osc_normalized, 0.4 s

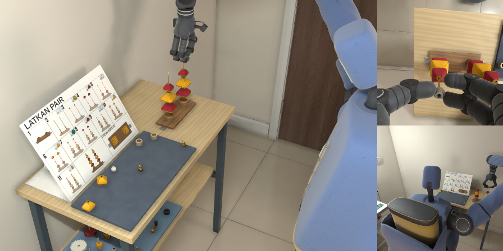R 780 -334 994, 0 1 -100, 0 100 1, 10, tips 0 -17 159, 15 14 160, -15 15 160. Base. Camera -3 1176 1945, 36 -71 -60, -89 -46 1

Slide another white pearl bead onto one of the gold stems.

[0.004, 0.002, -0.179, 0.000, 0.000, 0.000, 0.90, 0.000, 0.000, 0.000, 0.000, 0.000, 0.000, 0.000, 0.000, 0.000, 0.000, 0.000, 0.000]
